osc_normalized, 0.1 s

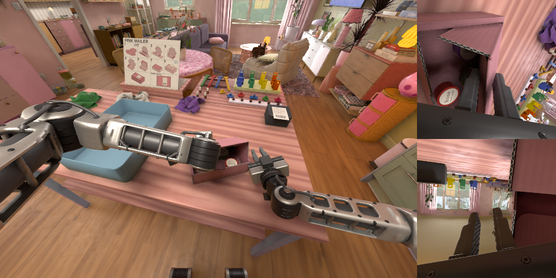R 457 -185 911, 97 2 -24, -10 95 -30, 19. L 447 15 936, 68 2 -73, 73 3 68, 20. Base. Head 0 45. Camera 121 0 1316, 71 0 -71, 0 -100 0

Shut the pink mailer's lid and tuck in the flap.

[0.118, -0.106, -0.005, -0.165, 0.026, 0.046, 0.55, -0.023, -0.001, -0.055, -0.006, -0.134, 0.006, 0.66, 0.000, 0.000, 0.000, 0.000, 0.000]
